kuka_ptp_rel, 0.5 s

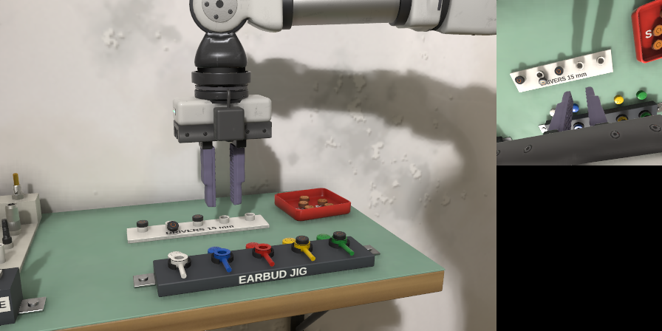R joints 43 104 -88 105 104 -88 76, 720 87 56, 0 0 -100, -25 -97 0, 22. Torso joints 514. Camera 224 342 240, 83 -49 -25, -51 -86 0

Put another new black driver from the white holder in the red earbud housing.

PTP_REL {A1 -4.74, A2 -2.66, A3 -3.19, A4 -6.71, A5 -3.00, A6 1.67, A7 -2.35}
